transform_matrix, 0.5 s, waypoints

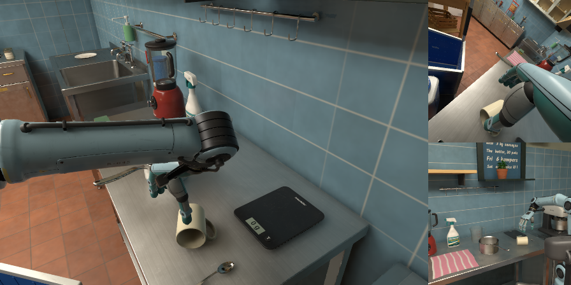R 462 309 163, -6 1 -100, -84 54 5, 102, tips 18 -4 148, 25 115 149, 5 116 149, -15 117 145, -33 117 126. Camera 700 -144 623, -23 83 -51, 97 24 -4
matrix: -0.539 -0.840 -0.060 0.462 -0.842 0.539 0.005 0.309 0.028 0.053 -0.998 0.163; gripper: 0.102; thumb: 0.018 -0.004 0.148; index: 0.025 0.115 0.149; middle: 0.005 0.116 0.149; ring: -0.015 0.117 0.145; little: -0.033 0.117 0.126

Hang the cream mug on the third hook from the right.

matrix: 0.120 -0.973 0.199 0.460 -0.990 -0.102 0.100 0.330 -0.077 -0.209 -0.975 0.143; index: 0.025 0.115 0.150; ring: -0.015 0.116 0.145; little: -0.033 0.116 0.126
